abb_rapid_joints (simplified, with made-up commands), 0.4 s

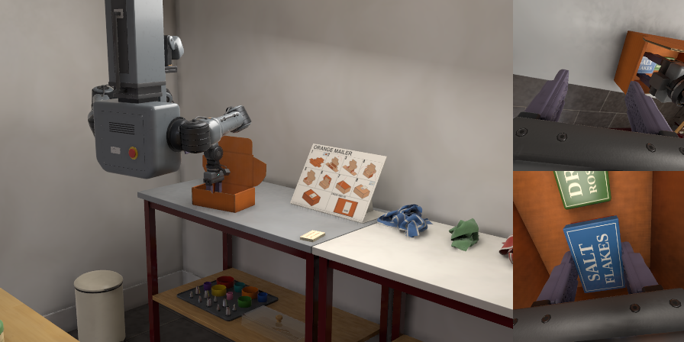R joints 96 -6 -118 71 -64 15 77, 504 52 34, 0 1 -100, -100 -3 0, 54. L joints 112 52 -111 92 -72 28 -45, 532 276 209, 1 -34 -94, 3 -94 34, 72. Torso joints 736. Base. Camera -1683 -1735 790, 80 56 -22, 58 -82 0
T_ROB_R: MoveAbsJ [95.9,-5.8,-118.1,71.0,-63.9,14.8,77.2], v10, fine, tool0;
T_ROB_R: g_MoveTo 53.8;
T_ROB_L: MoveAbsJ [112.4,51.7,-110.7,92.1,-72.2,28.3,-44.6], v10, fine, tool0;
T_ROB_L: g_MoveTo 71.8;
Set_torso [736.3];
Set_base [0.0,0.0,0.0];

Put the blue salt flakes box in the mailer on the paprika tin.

T_ROB_R: MoveAbsJ [95.9,-5.8,-118.1,70.9,-63.9,14.8,77.1], v10, fine, tool0;
T_ROB_R: g_MoveTo 85.8;
Set_base [0.1,0.0,0.0];
